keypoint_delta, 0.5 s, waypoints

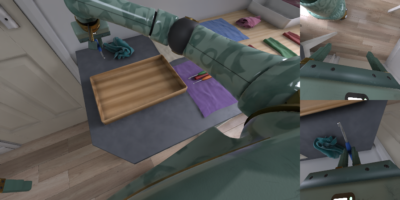R -220 323 460, -20 91 37, -89 -1 -46, 12. L -360 363 -53, 4 100 -6, -93 1 -37, 110. Base. Head -31 59. Camera 426, 0 86 51, 100 0 0

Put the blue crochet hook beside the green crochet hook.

R712492477449500472477500457 L501500500499499500499500500 B500500500
